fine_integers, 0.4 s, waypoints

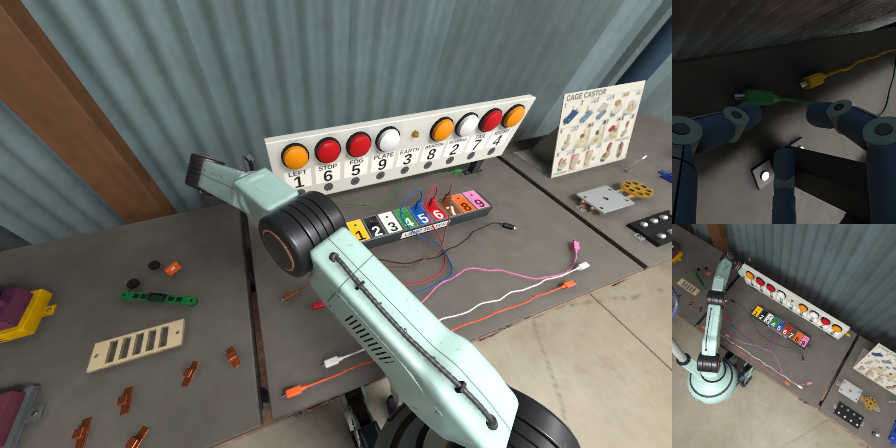R 643 159 53, 27 -69 -67, -69 -62 37, 39, tips 0 -28 147, 24 14 147, -24 14 147. Base. Head -18 50. Camera 54 186 567, 61 -20 -76, -31 -95 0
64338,15923,5258,22760,-8137,7023,3945,0,-2790,14703,2396,1378,14654,-2389,1389,14673,0,0,0,-3187,8667

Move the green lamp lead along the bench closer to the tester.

67055,14366,3541,22711,-8225,6976,3925,0,-2796,14701,2367,1350,14650,-2402,1388,14668,-21,-14,1,-3174,8660
